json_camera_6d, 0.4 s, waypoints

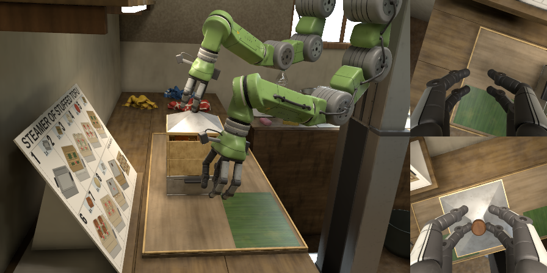R -47 -103 1166, -34 87 36, 15 -33 93, 36, tips 19 -26 147, 18 26 147, -18 19 146, -18 -19 147. L 25 129 908, -31 93 21, -39 -32 86, 31, tips 18 23 146, 18 -24 147, -18 -24 147, -18 24 147. Base. Camera 1369, 4 -94 -34
{"right": {"position": [-0.047, -0.103, 1.166], "rotation": [-0.929, -0.369, 0.022, 0.152, -0.328, 0.932], "gripper": 0.036, "thumb": [0.019, -0.026, 0.147], "index": [0.018, 0.026, 0.147], "middle": [-0.018, 0.019, 0.146], "ring": [-0.018, -0.019, 0.147]}, "left": {"position": [0.025, 0.129, 0.908], "rotation": [-0.866, -0.186, -0.463, -0.391, -0.324, 0.861], "gripper": 0.031, "thumb": [0.018, 0.023, 0.146], "index": [0.018, -0.024, 0.147], "middle": [-0.018, -0.024, 0.147], "ring": [-0.018, 0.024, 0.147]}, "base": [0.000, 0.000, 0.000]}

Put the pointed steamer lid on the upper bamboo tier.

{"right": {"position": [-0.047, -0.102, 1.167], "rotation": [-0.932, -0.363, 0.020, 0.147, -0.326, 0.934], "gripper": 0.036, "thumb": [0.019, -0.026, 0.147], "index": [0.018, 0.026, 0.147], "middle": [-0.018, 0.001, 0.140], "ring": [-0.018, -0.002, 0.140]}, "left": {"position": [0.025, 0.129, 0.908], "rotation": [-0.866, -0.186, -0.463, -0.391, -0.323, 0.862], "gripper": 0.031, "thumb": [0.019, 0.023, 0.146], "index": [0.018, -0.024, 0.147], "middle": [-0.018, -0.024, 0.147], "ring": [-0.018, 0.024, 0.147]}, "base": [0.000, 0.000, 0.000]}
